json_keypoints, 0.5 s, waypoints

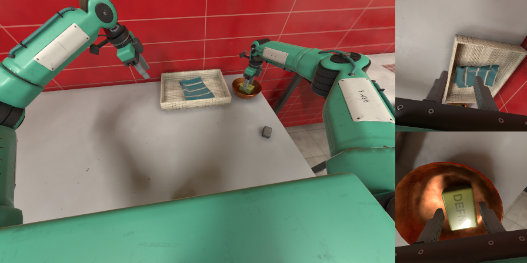R 780 -414 40, 0 0 -100, 65 -76 0, 61. L 670 118 242, 15 -30 -94, 99 3 15, 45. Base. Head -9 54. Camera 129 -12 551, 57 -9 -82, -15 -99 0
{"right": {"points": [780.0, -413.2, 160.4, 753.7, -383.0, 40.3, 806.3, -444.1, 40.4]}, "left": {"points": [652.2, 153.0, 355.1, 702.1, 118.4, 246.7, 638.1, 116.7, 237.1]}, "base": [0.0, 0.0, 0.000], "head": [-0.149, 0.951]}

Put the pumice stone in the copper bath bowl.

{"right": {"points": [777.2, -413.3, 198.6, 750.8, -383.1, 78.6, 803.4, -444.2, 78.7]}, "left": {"points": [652.1, 152.9, 355.2, 702.0, 118.3, 246.8, 638.0, 116.7, 237.1]}, "base": [0.1, 0.2, 0.000], "head": [-0.147, 0.950]}
